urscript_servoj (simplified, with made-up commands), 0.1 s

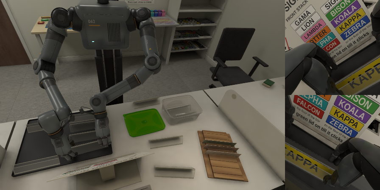R joints 23 32 -32 80 42 -62 23, 587 -206 35, -30 16 -94, 95 16 -28, 35, tips 17 21 124, 26 71 125, 6 73 125, -13 41 67. L joints 57 18 -92 78 18 -70 106, 578 -55 65, 6 1 -100, -98 -17 -6, 59, tips 17 13 122, 25 -62 125, 6 -62 125, -14 -62 121. Torso joints 728. Base. Camera 1032 29 814, -71 18 -68, 18 98 7
right: servoj([0.4025, 0.5610, -0.5661, 1.3990, 0.7382, -1.0738, 0.3936])
right: rq_move(163)
right: set_thumb([0.017, 0.021, 0.124])
right: set_index([0.026, 0.071, 0.125])
right: set_middle([0.006, 0.073, 0.125])
right: set_ring([-0.013, 0.041, 0.067])
left: servoj([1.0025, 0.3184, -1.6055, 1.3635, 0.3156, -1.2235, 1.8537])
left: rq_move(99)
left: set_thumb([0.017, 0.013, 0.122])
left: set_index([0.025, -0.062, 0.125])
left: set_middle([0.006, -0.062, 0.125])
left: set_ring([-0.014, -0.062, 0.121])
set_torso([0.728])
set_base([0.000, 0.000, 0.0000])

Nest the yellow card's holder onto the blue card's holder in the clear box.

right: rq_move(191)
right: set_thumb([0.017, 0.027, 0.124])
right: set_index([0.025, 0.065, 0.125])
right: set_middle([0.006, 0.067, 0.125])
right: set_ring([-0.013, 0.041, 0.066])
left: rq_move(96)
left: set_thumb([0.017, 0.015, 0.121])
left: set_middle([0.006, -0.062, 0.124])
set_base([0.000, 0.000, -0.0002])
